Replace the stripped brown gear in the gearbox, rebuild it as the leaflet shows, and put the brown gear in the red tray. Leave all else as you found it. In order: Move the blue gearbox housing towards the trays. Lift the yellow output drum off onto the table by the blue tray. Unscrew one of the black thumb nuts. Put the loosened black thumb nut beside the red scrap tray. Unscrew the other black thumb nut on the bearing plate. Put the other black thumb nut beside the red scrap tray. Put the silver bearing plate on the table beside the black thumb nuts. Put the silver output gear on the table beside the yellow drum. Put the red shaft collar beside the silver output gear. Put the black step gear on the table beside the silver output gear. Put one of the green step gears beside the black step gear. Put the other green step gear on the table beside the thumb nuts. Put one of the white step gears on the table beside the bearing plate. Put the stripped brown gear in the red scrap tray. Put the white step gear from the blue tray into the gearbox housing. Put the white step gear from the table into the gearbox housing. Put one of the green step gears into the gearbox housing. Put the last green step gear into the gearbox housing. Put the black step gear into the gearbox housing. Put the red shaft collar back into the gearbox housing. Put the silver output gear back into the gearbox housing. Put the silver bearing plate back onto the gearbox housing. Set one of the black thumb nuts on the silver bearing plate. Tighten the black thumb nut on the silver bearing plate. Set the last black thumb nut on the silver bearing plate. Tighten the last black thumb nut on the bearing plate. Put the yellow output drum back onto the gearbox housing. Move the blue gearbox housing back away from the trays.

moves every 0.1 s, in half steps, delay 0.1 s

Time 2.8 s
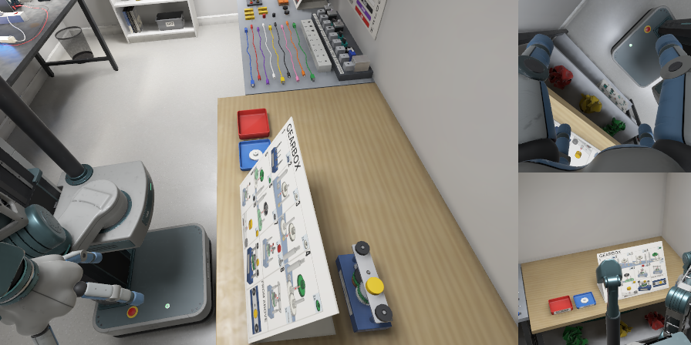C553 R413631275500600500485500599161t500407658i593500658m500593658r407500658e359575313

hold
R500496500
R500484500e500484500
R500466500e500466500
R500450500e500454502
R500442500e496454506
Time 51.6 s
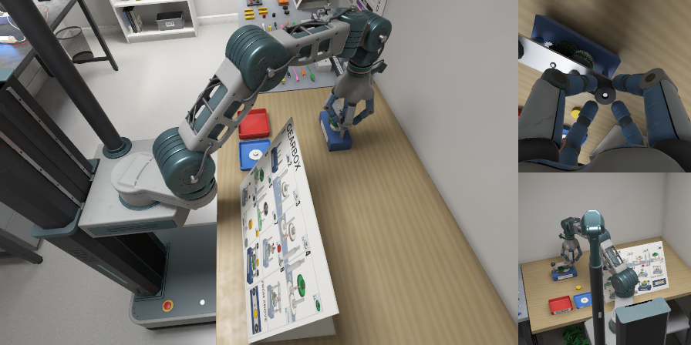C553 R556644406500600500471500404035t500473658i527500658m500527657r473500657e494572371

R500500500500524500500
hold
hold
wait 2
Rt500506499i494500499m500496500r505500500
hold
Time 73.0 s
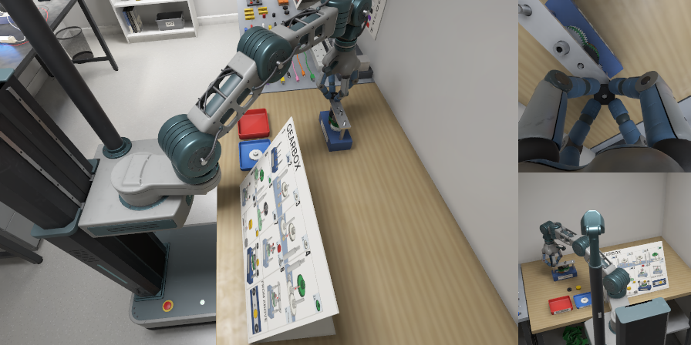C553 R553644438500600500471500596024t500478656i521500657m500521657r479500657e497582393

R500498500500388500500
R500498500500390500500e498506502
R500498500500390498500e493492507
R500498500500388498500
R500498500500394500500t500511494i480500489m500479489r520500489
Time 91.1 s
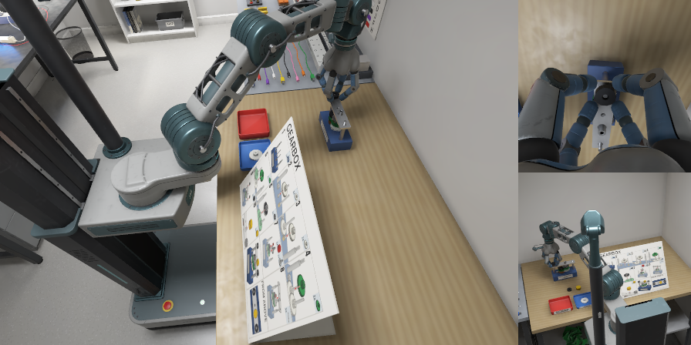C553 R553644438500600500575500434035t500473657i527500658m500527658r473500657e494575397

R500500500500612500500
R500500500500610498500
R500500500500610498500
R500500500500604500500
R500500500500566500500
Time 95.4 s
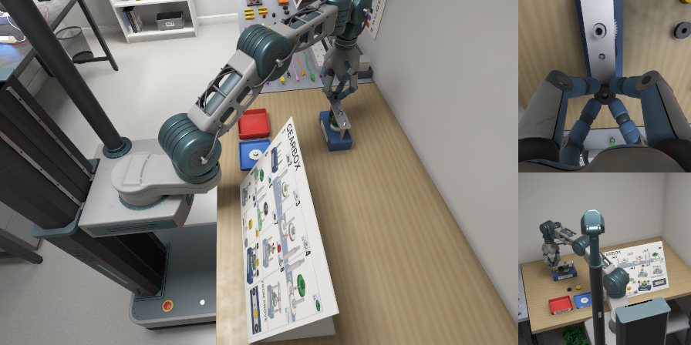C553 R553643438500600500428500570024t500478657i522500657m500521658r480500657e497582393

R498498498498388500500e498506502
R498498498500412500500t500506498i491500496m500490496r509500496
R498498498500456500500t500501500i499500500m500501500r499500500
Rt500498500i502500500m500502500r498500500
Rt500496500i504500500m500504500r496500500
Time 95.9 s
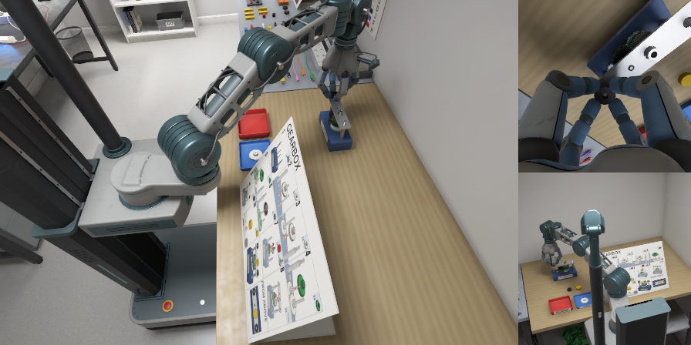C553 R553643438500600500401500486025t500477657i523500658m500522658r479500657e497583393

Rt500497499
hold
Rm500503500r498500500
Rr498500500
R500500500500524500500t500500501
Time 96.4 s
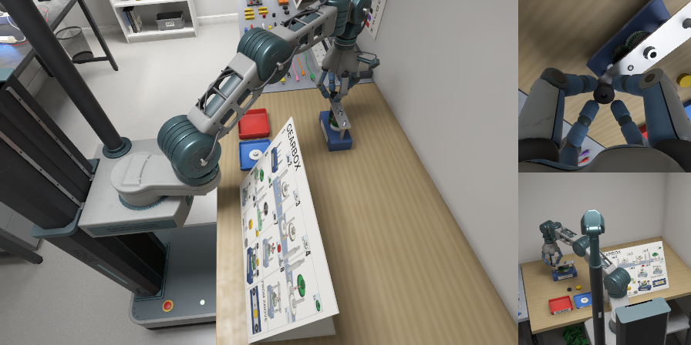C553 R553643438500600500401500486034t500474657i527500658m500526658r475500657e497583393

R500500500500568500500e495484505
R500500500500600500500
R500500500500610500500t500499500
R500500500500612500500
R500500500500612500500e498498502
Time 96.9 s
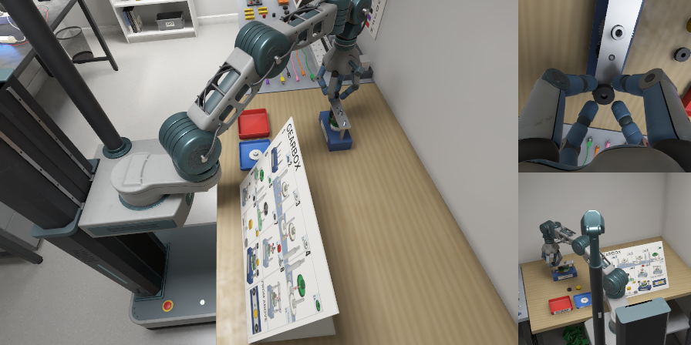C553 R553643438500600500417500555035t500473658i527500658m500527658r474500657e496580393

R500500500500612500500
R500498498500610500500
R500498498500612500500
R500500500500612500500
R500500500500612500500
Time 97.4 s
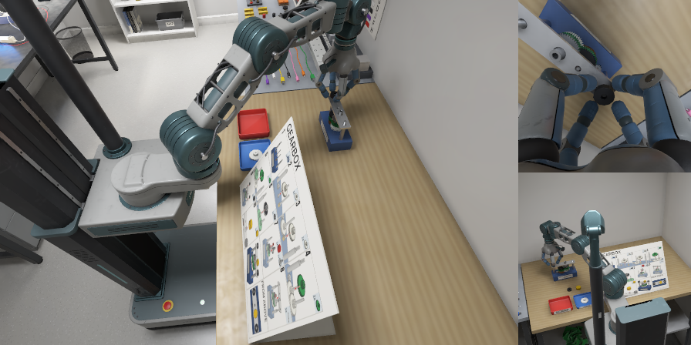C553 R553643438500600500504500600036t500473657i527500658m500527658r474500657e495578394

R500500500500610500500
R500498500500610500500
R500500500500612502500
R500500500500612500500e500500500
R500500500500612500500
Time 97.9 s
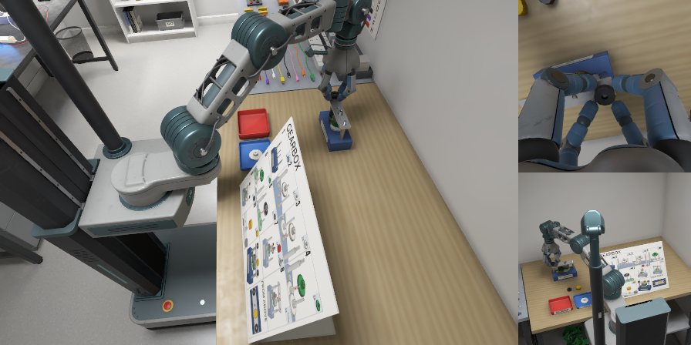C553 R553643438500600500587500549036t500473657i527500658m500527658r474500657e495576396

R500500498500612500500
R500500500500610500500
R500500500500610500500
R500500498500612500500
R500500498500612500500
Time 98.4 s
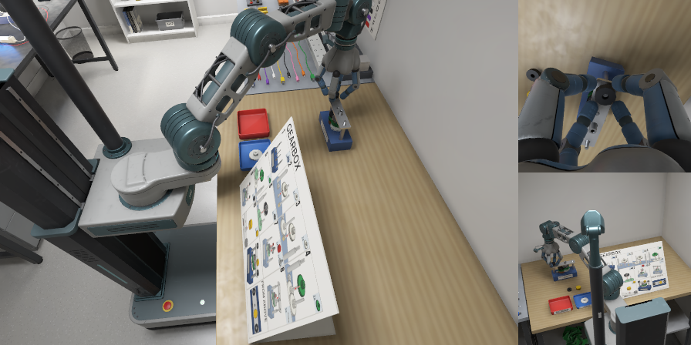C553 R553643438500600500587500451036t500473657i527500658m500527658r474500657e494575397

R500500500500612498500
R500498500500612498500
R500498500500612500500
R500500500500610500500
R500500500500610500500
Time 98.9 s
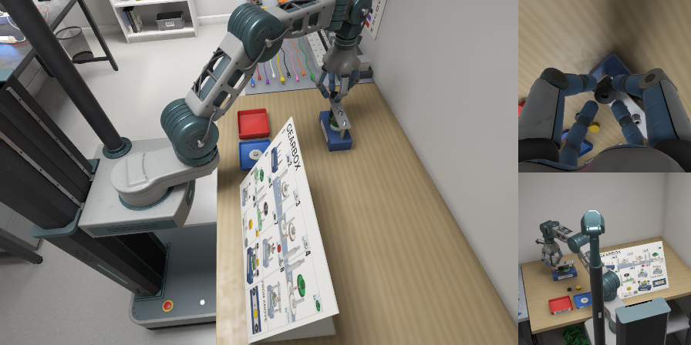C553 R553643438500600500503500400036t500473657i527500658m500527658r474500657e493573399

R500500500500588500500
R500500500500544500500
hold
hold
Rt500505500i494500500m500494499r505500500
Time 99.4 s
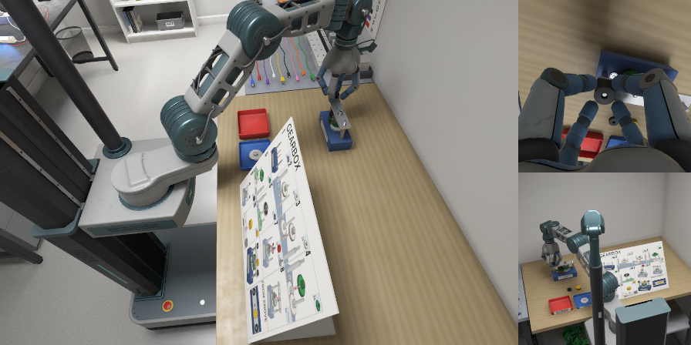C553 R553643438500600500455500411036t500473657i527500658m500527658r474500657e492573400

hold
Rt500505500i494500500m500494500
Rt500505500i500500499m500495500r505500500
Rt500501499i496500498m500499499r502500499
Rt500505497i489500495m500492496r508500496
Rt500509495i483500493m500487493r513500493
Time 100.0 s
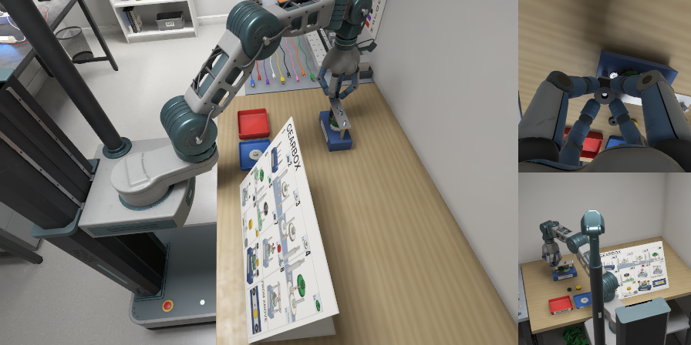C553 R553643438500600500455500411026t500477658i524500658m500522658r478500658e492573401

Ri485500493r513500494
R500498498500494500500
R500498500500456500500t500508497i486500494
R500498500500414500500m500489495
R500498500500392500500i485500493m500488494r513500494
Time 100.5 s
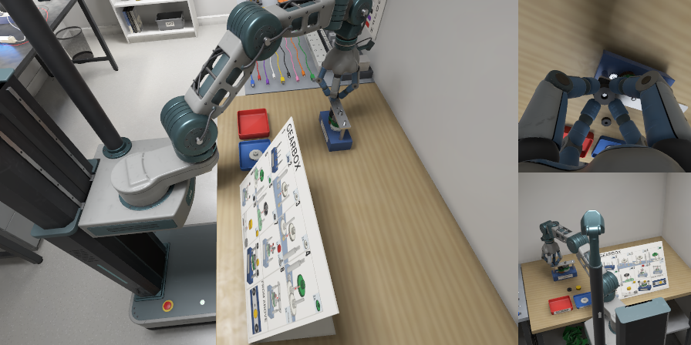C553 R553643438500600500475500403024t500478657i522500658m500521657r478500657e492573400

R500498500500388500500t500509496i483500492m500486493r515500493
R500498500502388500500t500511495i481500491m500484492r517500492
R500498500502388500500m500483492
R498498500500388500500
R498498500500388500500e507508489
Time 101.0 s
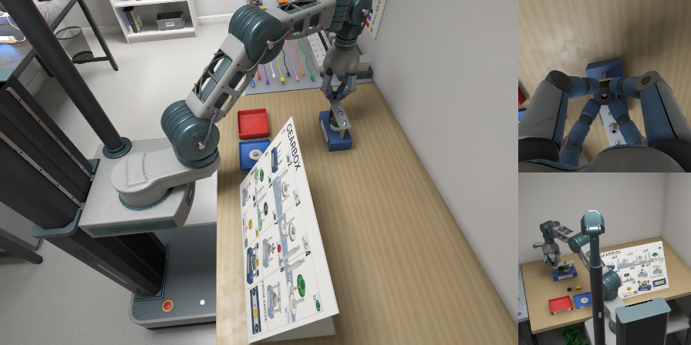C553 R553643438500600500570500428024t500478657i522500658m500521657r479500657e493574398

R498498500500388500500
R498498498500388500500
R498498498500388500500
R498498498500388500500
R498498498500388500500
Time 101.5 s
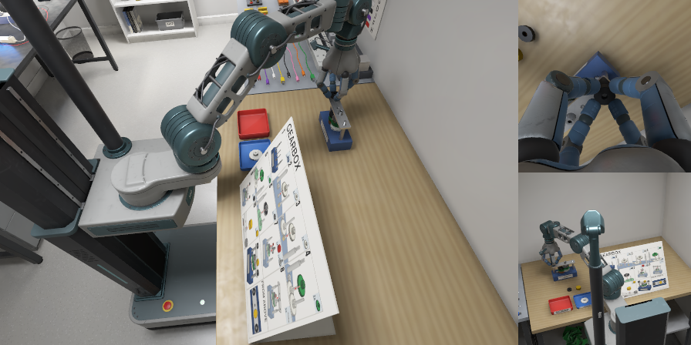C553 R553643438500600500599500512024t500479657i522500658m500521657r479500657e494575396

R498498498498388500500
R498498498498388500500
R498498498498390500500e505516495
R498498498500390502500
R498498498500388502500m500483491r518500491
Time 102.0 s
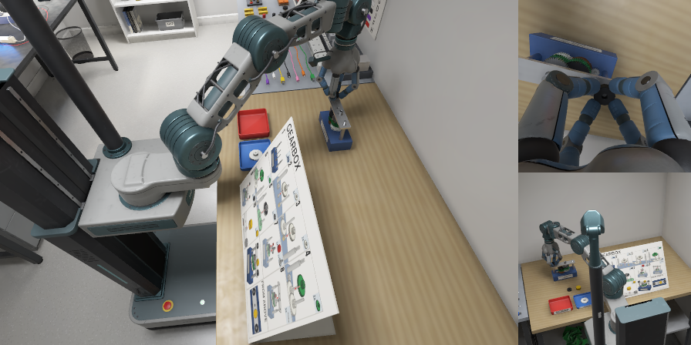C553 R553643438501600500541500591024t500479657i521500657m500521657r478500657e495577395

R498498498500388500500
R498498498500388500500
R500498498500388500500
R500498498500388500500e502502500
R500500498500388500500
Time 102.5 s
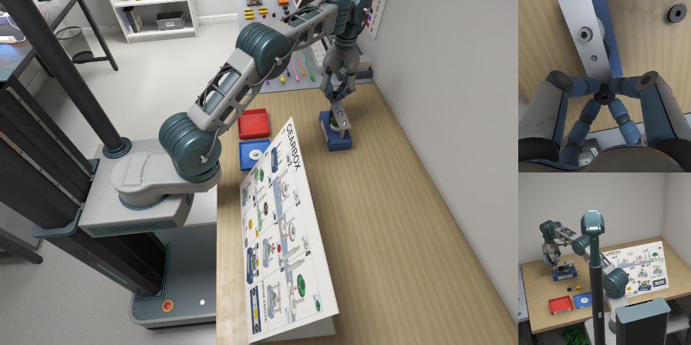C553 R553643438500600500435500576023t500479657i521500657m500521657r479500657e497580393

R500500498500390500500
R500500498500390500500e500506498
R500498498500396500500
R500496500500434500500
R500496500500474500500
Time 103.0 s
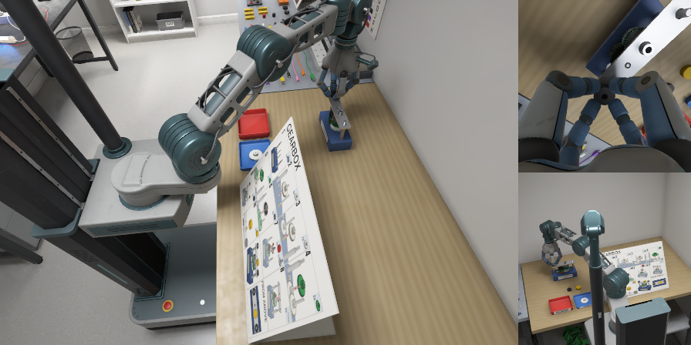C553 R553643438500600500400500497023t500479657i521500657m500521657r479500657e497582393

R500496500
Rt500507497i487500494m500489495r512500494
hold
hold
R500488500r513500494e494490503
R500480500e493484505
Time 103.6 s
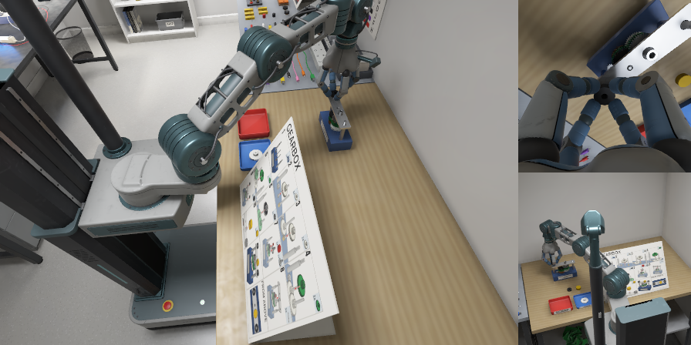C553 R553642438500600500401500486024t500478657i522500658m500521657r478500657e497582393

R498484498e496490500
Re500498500
R502498498
hold
hold
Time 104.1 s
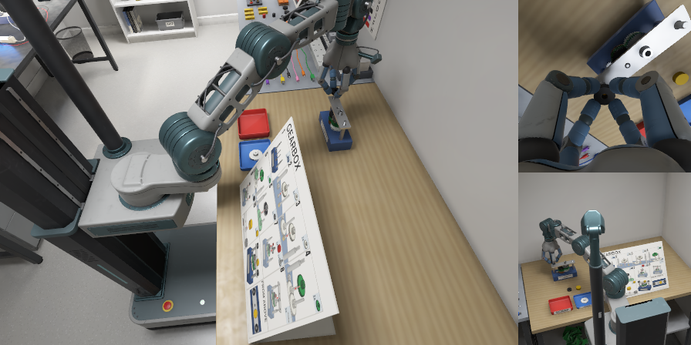C553 R553640438500600500401500486024t500478657i522500658m500521657r478500657e497580393

R484500504500538500500
R465500508500576498500
R439498513500592498500t500508497i486500494m500487494
R423500515500594500500t500509496i484500493m500486493r515500493
R419514515500594502500t500510496i482500492m500484492r517500492
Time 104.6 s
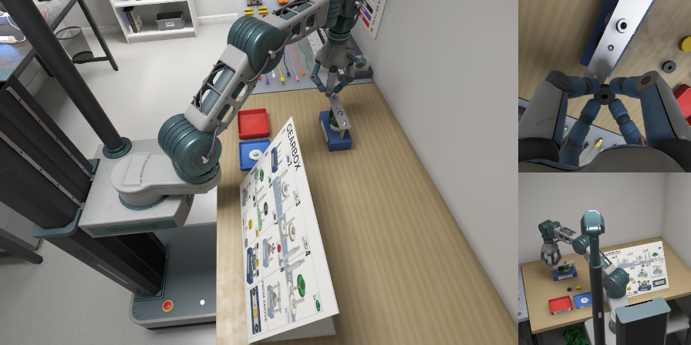C553 R546640439501600500404501529024t500478657i522500658m500521657r478500657e491575392

R421530517500594502500t500511495i481500491m500483491r518500491
R429548516500594500500
R437560513500594500500
R443566511500594502500
R443568511500594502500
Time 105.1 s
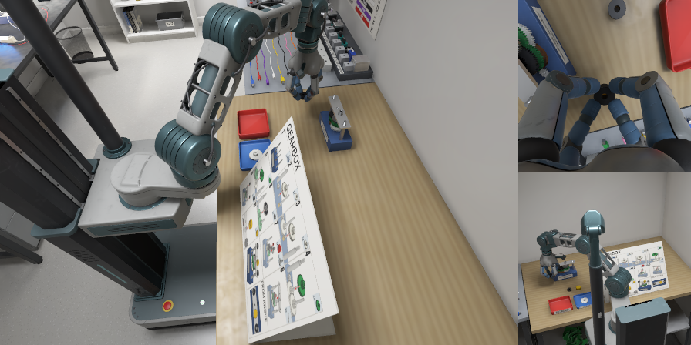C553 R527649444501600500460501592023t500478657i522500658m500521657r479500657e481568390

R445566510502594500500
R451562510502594500500e489508509
R470554505500594500500
R486548502500586502500
R496534500502554502500
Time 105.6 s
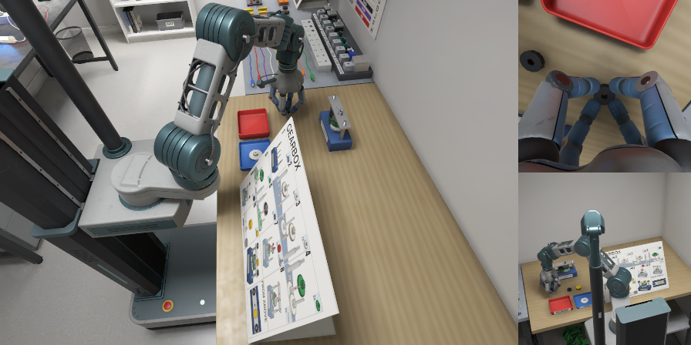C553 R514666446501600499543500590023t500478657i522500658m500521657r479500657e478569393

R498520500502522500500t500508496i485500493m500487494r513500494
R502506498500504500500t500503499i495500498m500496498r505500498
R500502500t500499500i501500500m500501500r499500500
Rt500497500i503500500m500503500r497500500
Rt500495500i505500500m500505500r495500500
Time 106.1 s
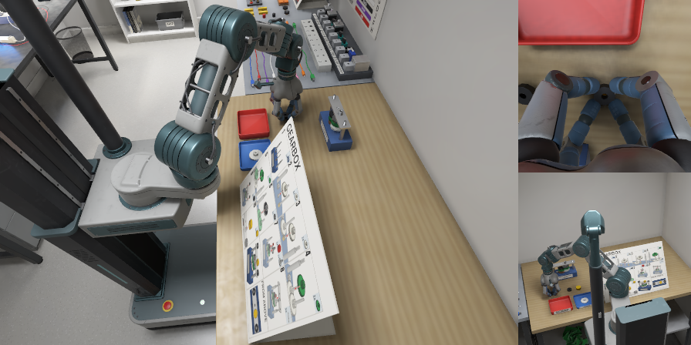C553 R514671446500600500564500577026t500477657i523500658m500522657r478500657e479570394

Rt500494500i507500499m500506500r494500500
Rt500496500i505500499
hold
Rr499500500
hold
hold
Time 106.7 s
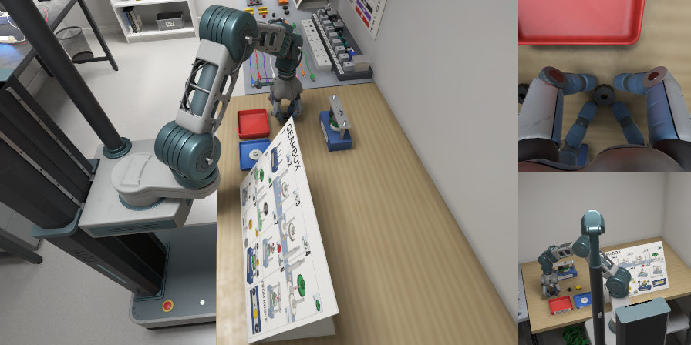C553 R514671446500600500564500577038t500471657i530500657m500528657r471500657e479570394

R500490500i499500500
R500482500t500493500i506500500m500507500r493500500
R506470497t500487500i512500500m500513500r488500500
R513460492
R530448482r493500500
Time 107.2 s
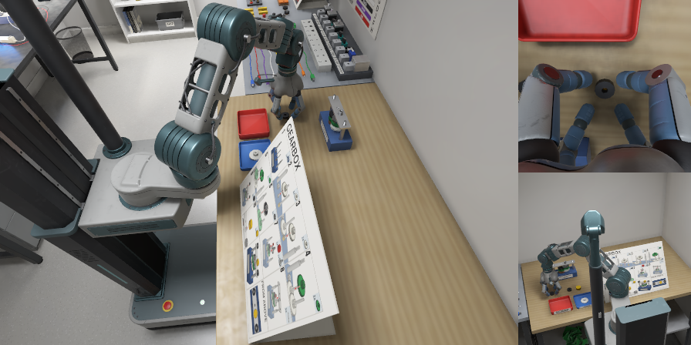C553 R514668446500600500564500577050t500465657i534500657m500534657r466500657e478569393

R545440473
R557434467
R558432465
R558430465
R560432465
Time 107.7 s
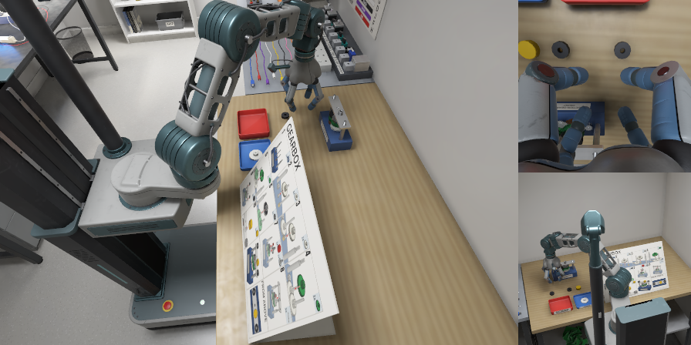C553 R527650438500600500564500577064t500458657i541500657m500541657r459500657e480566387

R568446462
R576464457
R581484454
R579496454
R566502462
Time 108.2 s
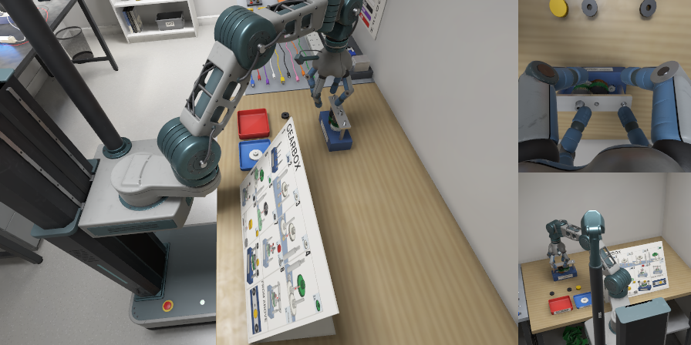C553 R544639428499600500564500577064t500458657i541500657m500541657r459500657e488568384

R547502472
R524500485
hold
R500500500
hold
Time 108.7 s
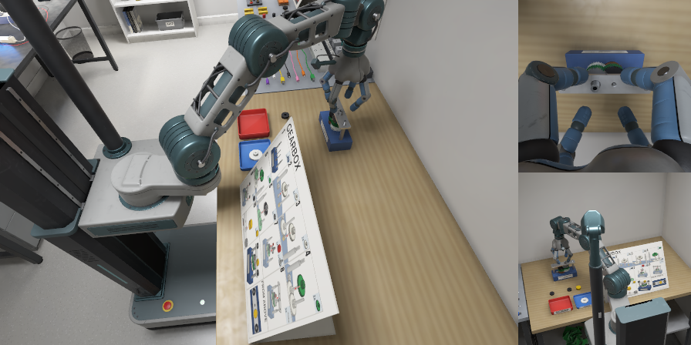C553 R555639422500600500564500577064t500458657i541500657m500541657r459500657e494572383

R500502500
R500514500
R500528500
R500536500
R500536500
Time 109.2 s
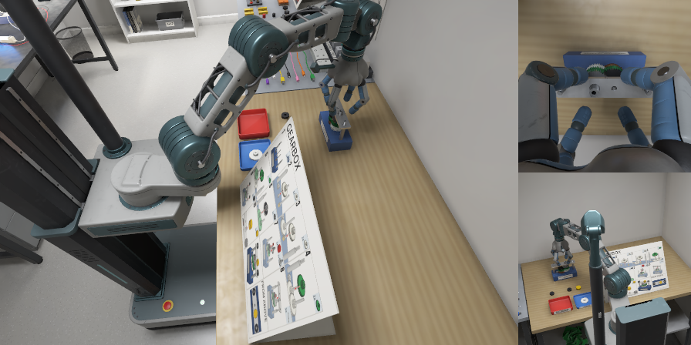C553 R555642422500600500564500577064t500458657i541500657m500541657r459500657e494573383

R500528500e503510494
R500516500
R500506500
R500502500
hold
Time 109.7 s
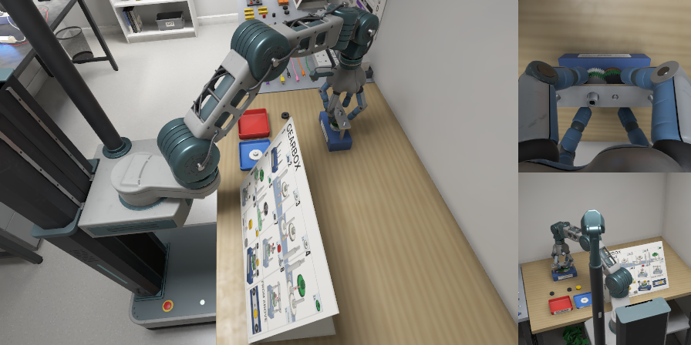C553 R555648422500600500564500577064t500458657i541500657m500541657r459500657e495574383

Rt500504500i496500500m500496500r505500500
hold
Rt500504500i496500500m500496500r505500500
Rt500504500i496500500m500496500r505500500
Rt500504500i496500500m500496500r505500500
Rt500504500i496500500m500496500r500500501
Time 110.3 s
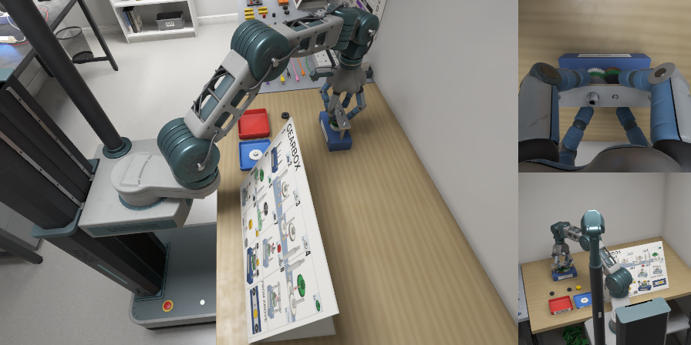C553 R555648422500600500564500577056t500462657i538500657m500538657r464500657e495574383

Rt500501500i499500500m500499500r502500499
Rt500504499i493500498m500493498r509500497
Rt500509497i486500495m500486495r517500494
Rt500512495i482500493m500482493r520500492
hold
R500500500m500484494r518500493
Rt500510497
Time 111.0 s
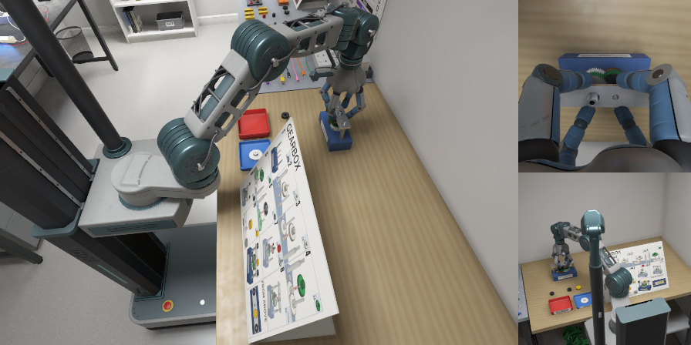C553 R555649422500600500564500577049t500466657i534500657m500534657r467500657e495574383

hold
hold
R500486500
R500470500
R500458500
R498458500
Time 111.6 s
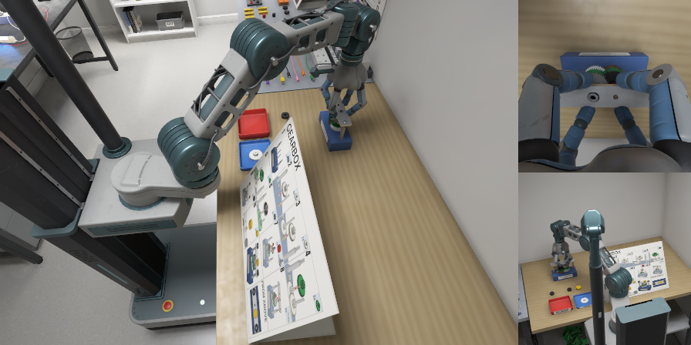C553 R555645422500600500564500577049t500466657i534500656m500533656r467500657e495574383

R500472500
R500490500
hold
hold
R479498507
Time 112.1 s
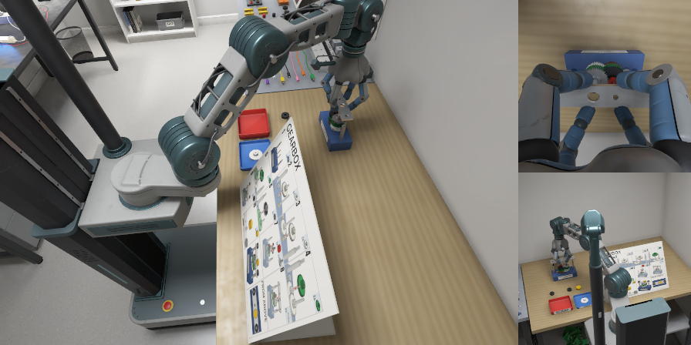C553 R555640422500600500564500577049t500466657i534500656m500533656r467500657e494573383

R457498515
R432498522
R417504528
R415524528
R423548527
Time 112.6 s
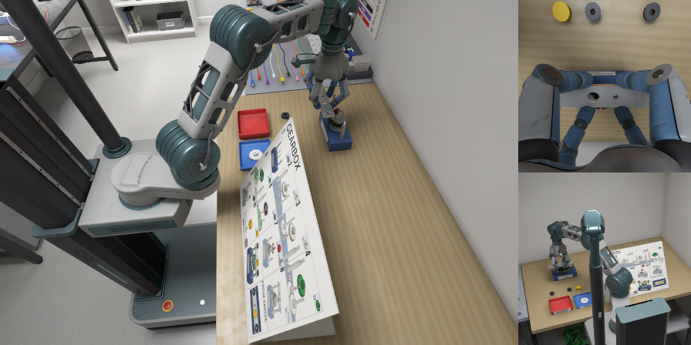C553 R540641428500600500564500577049t500466657i534500656m500533656r467500657e486567382

R434568524
R444574521
R455564513
R469546510
R484522504
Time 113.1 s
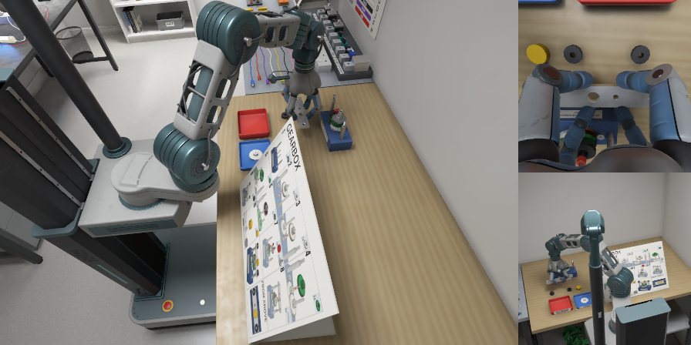C553 R525658433500600499564500577049t500466657i534500656m500533656r467500657e480565383

R494506503
hold
R500500500
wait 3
R502498498
hold
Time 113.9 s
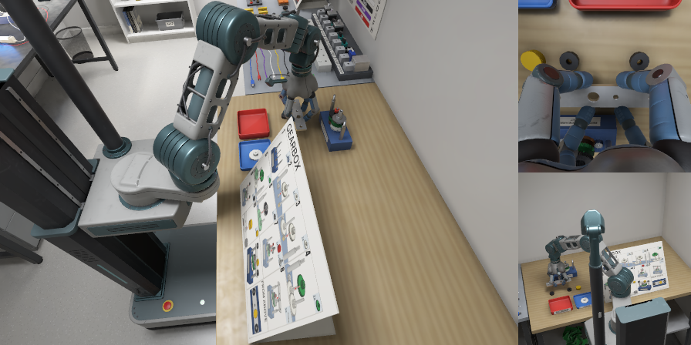C553 R523660433500600500564500577049t500466657i534500656m500533656r467500657e480565384

hold
R500500500
hold
R490506499
R471516497
R459528497e485500492
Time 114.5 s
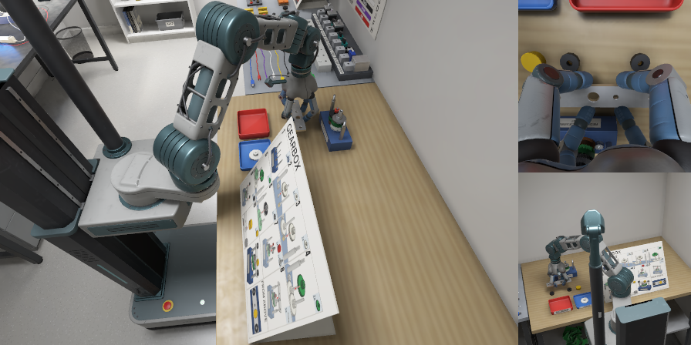C553 R522661433500600500564500577049t500466657i534500656m500533656r467500657e480565384

R459540497500502500500
R469540496
R486530498
R496518500t500505498i492500497m500492497r509500497
Rt500499500i501500500m500499500r501500500
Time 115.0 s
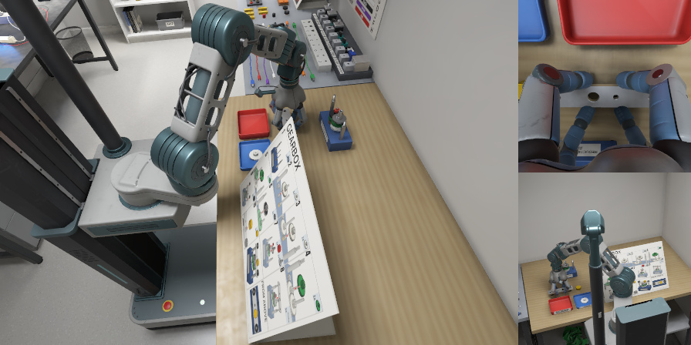C553 R515670432500600500564500576049t500466657i534500657m500533656r467500657e478566384

Rt500498500i502500500m500502500r498500500
Rt500496500i504500500m500504500r496500500
Rt500496500i504500500m500504500r496500500
hold
Rm500502500r496500500
Rt500499500i501500500m500502500
Ri502500501m500502501
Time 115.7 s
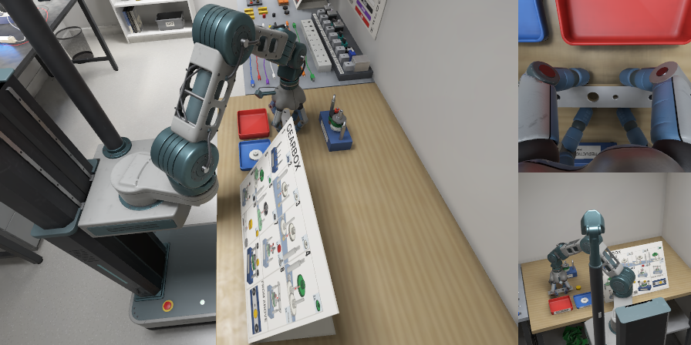C553 R515670432500600500564500576060t500460657i540500657m500539657r460500657e478566384

Rt500499501m500502501
Rr499500500
Rm500501500
hold
R500494498
R500486498
R504474498t500512500i488500500m500488500r512500500
R512462497
R527448491t500513500i487500500m500488500r512500500
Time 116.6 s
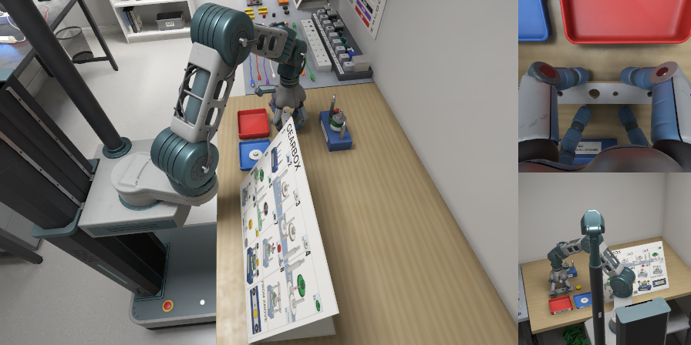C553 R515668432500600500564500576063t500459658i541500658m500541657r459500657e477565383

R547436484t500506500i494500500m500494500r505500500
R560428479500500500500t500504500i494500500m500495500r505500500
R568424478t500503499i496500499m500496499r504500499
R572426476t500507497i490500496m500490496r510500496
R576434475t500501500i499500500m500499500r502500500
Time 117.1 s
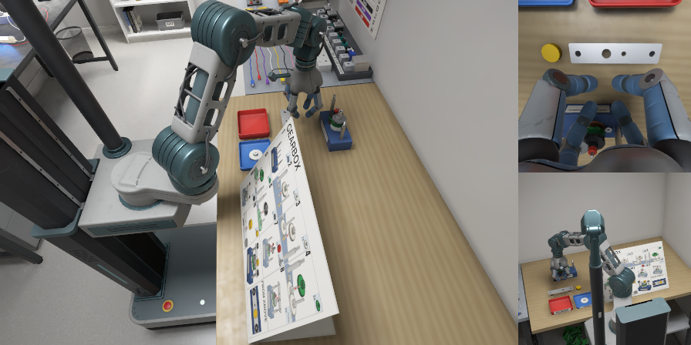C553 R527650428500600500564500577033t500475658i526500658m500526657r473500657e479563379

R585452472
R593476469t500497501m500503502
R587494470
R572502476t500499500
R547502484
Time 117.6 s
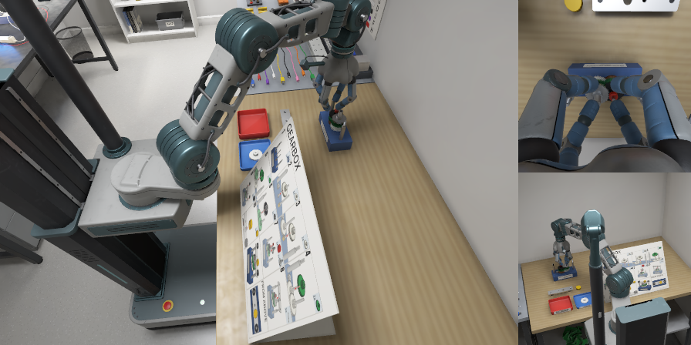C553 R549639420499600500564500577031t500475657i524500657m500525657r476500657e490568380

hold
hold
hold
hold
R500518500
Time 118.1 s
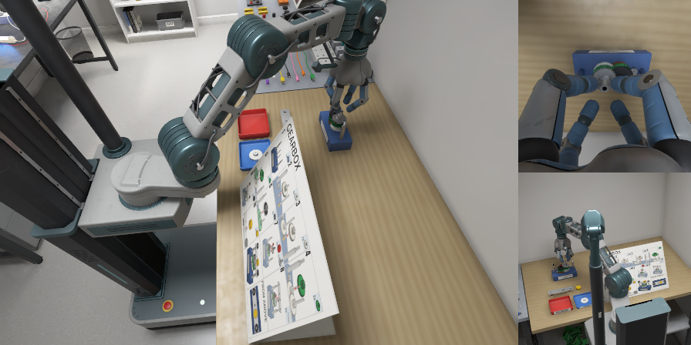C553 R555639418500600500564500577031t500475657i525500658m500525658r475500657e494571380

R500534500
R502544500
R502542500
R500532500
R498520500
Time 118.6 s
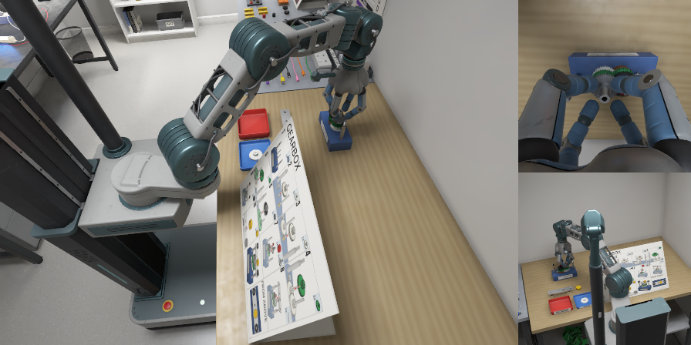C553 R556648418500600500564500577031t500475657i525500658m500525658r475500657e495573381

hold
R500502500
hold
Rt500505500i495500500m500495500r504500500
hold
Rt500505500i495500500m500495500r505500500
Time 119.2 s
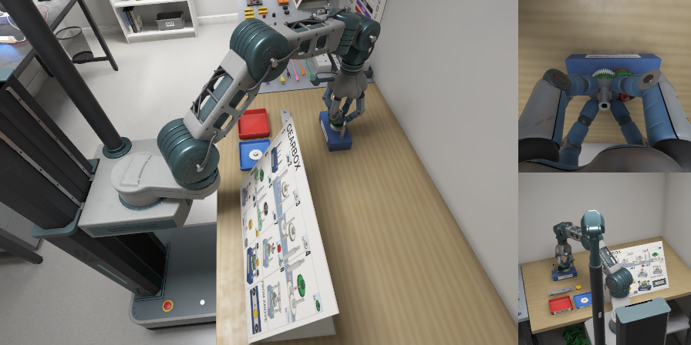C553 R555650418500600500564500577030t500476657i524500658m500524658r476500657e495573381

Ri494500500m500494500r505500500
Rt500499500i499500500m500495500r500500501
Rt500503499i495500498m500495498r504500498
Rt500506497i491500495m500491495r509500495
Rt500510496i487500493m500487493r513500493
